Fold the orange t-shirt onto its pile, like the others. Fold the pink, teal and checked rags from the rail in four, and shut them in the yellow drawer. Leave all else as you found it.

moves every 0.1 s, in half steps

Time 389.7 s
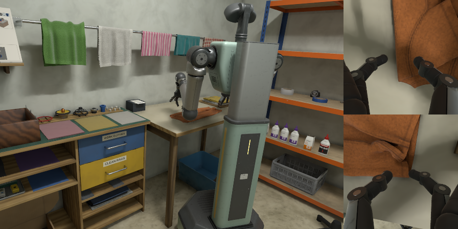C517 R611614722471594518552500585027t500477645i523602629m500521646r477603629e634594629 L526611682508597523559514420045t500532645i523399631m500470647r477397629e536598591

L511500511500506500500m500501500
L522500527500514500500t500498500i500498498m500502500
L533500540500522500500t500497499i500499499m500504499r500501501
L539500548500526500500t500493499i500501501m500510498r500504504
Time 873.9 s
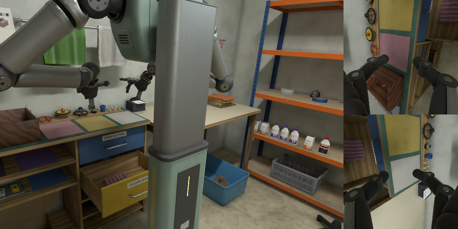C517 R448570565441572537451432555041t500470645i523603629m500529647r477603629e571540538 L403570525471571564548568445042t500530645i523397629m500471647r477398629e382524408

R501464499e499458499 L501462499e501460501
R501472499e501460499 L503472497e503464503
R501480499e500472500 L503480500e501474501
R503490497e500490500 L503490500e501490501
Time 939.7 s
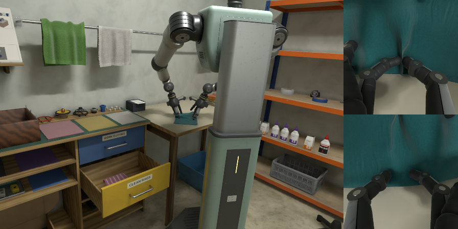C517 R552626660466594506500494600031t500474646i523602629m500522647r477599633e623555595 L524626662537593501500501400000t500511643i523423645m500493644r477411639e486526596

R502492500496500499500t500502499m500501500
R500496500496500501500
Rt500501499r500504496
R500500500498500500500
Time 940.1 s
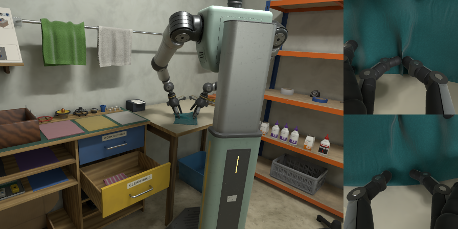C517 R552625661466594503500497600030t500475645i523602629m500523647r477598633e621554596 L524626662537593501500501400000t500511643i523423645m500493644r477411639e486526596

R500502498496500499500
R500504498r500504496 Lr500507504
R500504498498500500500
R500504498498500500500
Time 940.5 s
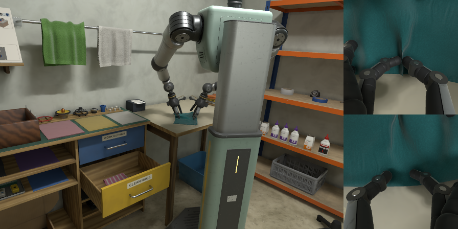C517 R552626661467594501500499600030t500475645i523602629m500523647r477598633e621553597 L524626662537593501500501400000t500511643i523423645m500493644r477412640e486526596

Rr500506494
hold
Rr500504496
Rr500504496
hold
Rr500504496
R500502498
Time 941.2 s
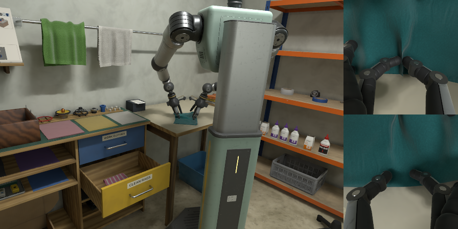C517 R552626661467594500500500600030t500475645i523602629m500523647r477598633e620553598 L524626662537593501500501400000t500511643i523423645m500493644r477412640e486526596

R498504498
R498504498
R498504500r500504496
R498504500
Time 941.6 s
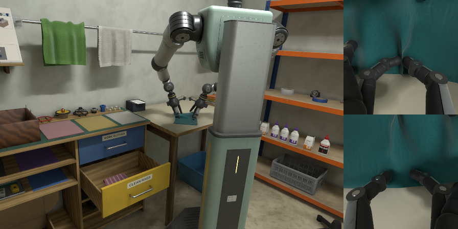C517 R551627661467594500500500600029t500475645i523602629m500522646r477598633e620553598 L524626662537593501500501400000t500511643i523423645m500493644r477412640e486526596

R498506498
hold
Rr500506494
R500504498
Rr500504496
Rm500502501r500504496
hold
Rr500504496
Rt500501501
hold
R501504496498500500500
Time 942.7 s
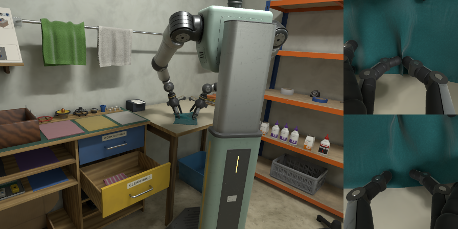C517 R551627661467594500500500600029t500475645i523602629m500522647r477598633e620552598 L524626662537593501500501400000t500511643i523423645m500493644r477412640e486526596

R500504498496500501500t500501500m500499500
Rt500506498i500498502m500491497r500503497
R501506496t500511497i500495504m500484495r500500499
Rt500515495i500494505m500478492r500497502
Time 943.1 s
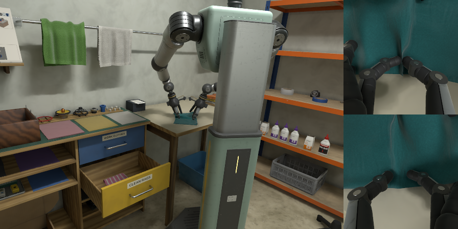C517 R551627661466594498500502600023t500478645i523602630m500518645r477597634e619552599 L524626662537593501500501400000t500511643i523423645m500493644r477412640e486526596

Rt500513496i500494505m500484494r500496503 Lr500507504
R500502498t500508498i500494505m500494499r500496503
Rt500503500i500494505m500500502
R501504496t500500501i500493505m500503503r500497502
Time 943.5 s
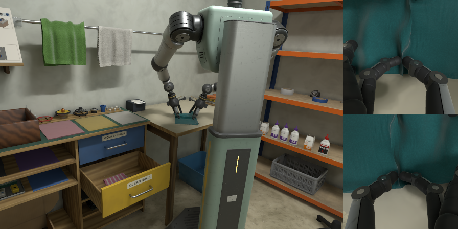C517 R551628661466594499500501600001t500487642i523594637m500505642r477592638e619552599 L524626662537593501500502400000t500511643i523423645m500493644r477412640e486526596

R501506496498500500500i500497502m500504502
Rt500499501i500501500m500504502r500499500
Rr500502499
Rt500498502i500504497m500503502r500504497
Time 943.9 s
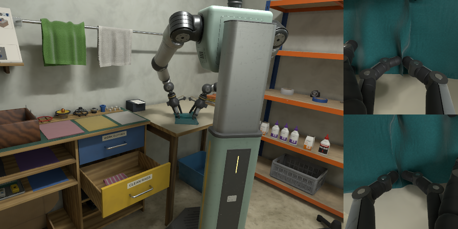C517 R551628661466594499500501600004t500487643i523592638m500509644r477592638e619552599 L524626662537593501500501400000t500511643i523423645m500493644r477412640e486526596

Ri500504497
Rt500496502i500507495m500505502r500504497
R501506496500500500500t500495502i500507494m500506502r500504497
R501506496502500498500t500494502i500507494m500507502r500509492
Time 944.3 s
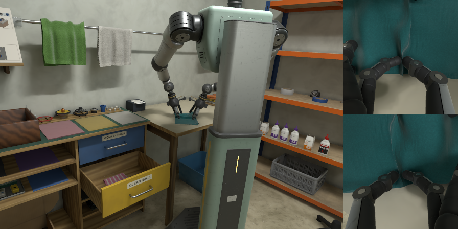C517 R551628661466594499500501600006t500487643i523596635m500511645r477596635e619552599 L524626662537593501500501400000t500511643i523423645m500493644r477412640e486526596

R501506496504500499500i500507494
R501506494t500494502m500506502r500506494
R501506494502500500500t500493503i500504496m500506502r500504496
Ri500502498m500506502
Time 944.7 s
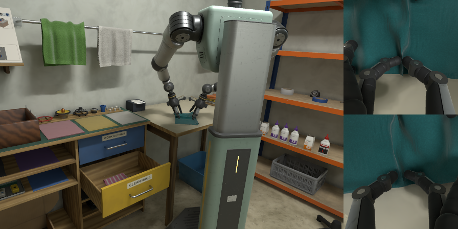C517 R551628661466594501500498600010t500486643i523601631m500514646r477598633e620553598 L524626662537593501500501400000t500511643i523423645m500493644r477412640e486526596

Rt500492503m500507502
Rt500492503r500507494
Rt500491503i500504497
Rt500495502i500503498m500502501r500504496
R501506494502500498500t500499501m500498500r500501499
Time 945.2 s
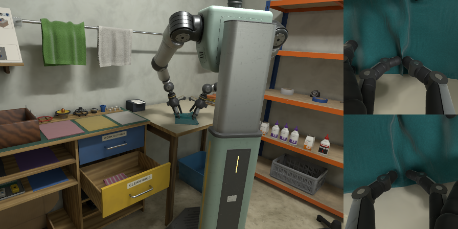C517 R551627661466594502500498600013t500485644i523602630m500516646r477603629e620553598 L524626662537593501500501400000t500511643i523423645m500493644r477412640e486526596

Rt500505499i500498502m500490497r500498502
R501506494504500501500t500510497i500494505m500483493r500496503
R503506496504500501500t500511496i500492506m500482492r500493505
R503504496504500499500t500509497i500493506m500488495r500493505
